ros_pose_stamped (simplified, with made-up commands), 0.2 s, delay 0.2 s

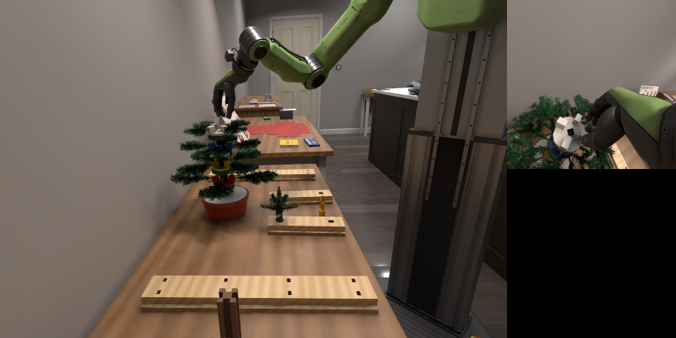R 455 -476 1056, 9 -5 -99, 2 -100 5, 24, tips 15 27 125, 24 66 125, 6 67 126, -10 41 66. Base. Camera 954 253 1170, -60 -73 -32, -76 65 -5
pose: {position: {x: 0.4555, y: -0.4763, z: 1.0559}, orientation: {x: 0.999, y: 0.012, z: 0.046, w: 0.024}}
gripper: {position: 0.0239}
thumb: {thumb_x: 0.0151, thumb_y: 0.0275, thumb_z: 0.1247}
index: {index_x: 0.0239, index_y: 0.0661, index_z: 0.1251}
middle: {middle_x: 0.0064, middle_y: 0.0666, middle_z: 0.1255}
ring: {ring_x: -0.0099, ring_y: 0.0407, ring_z: 0.0659}
base: {forward: 0.0000, left: 0.0000, turn_left: 0.000}

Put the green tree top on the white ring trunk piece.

pose: {position: {x: 0.4554, y: -0.4767, z: 1.0656}, orientation: {x: 0.998, y: 0.013, z: 0.047, w: 0.026}}
gripper: {position: 0.0243}
thumb: {thumb_x: 0.0152, thumb_y: 0.0255, thumb_z: 0.1252}
index: {index_x: 0.0239, index_y: 0.0691, index_z: 0.1261}
middle: {middle_x: 0.0064, middle_y: 0.0647, middle_z: 0.1240}
ring: {ring_x: -0.0099, ring_y: 0.0406, ring_z: 0.0653}
